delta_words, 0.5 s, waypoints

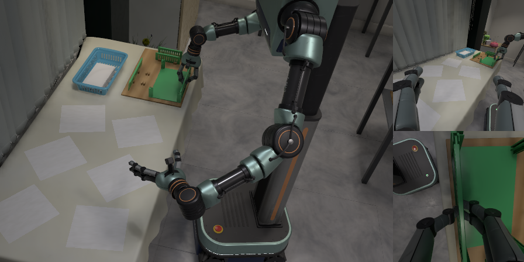R 86 1265 1676, -13 98 -11, -97 -11 22, 0, tips 0 -3 143, 12 9 146, -12 9 146. L -19 1037 953, -47 23 85, 88 -1 48, 126, tips 0 75 145, 12 -74 147, -12 -74 147. Base. Camera 2064, 7 68 73, 99 -11 0

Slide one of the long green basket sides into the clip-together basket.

R down 2 tipaway 0 open 2t500495500i500504500m500504500 L right 0 tipaway 0 B500500500
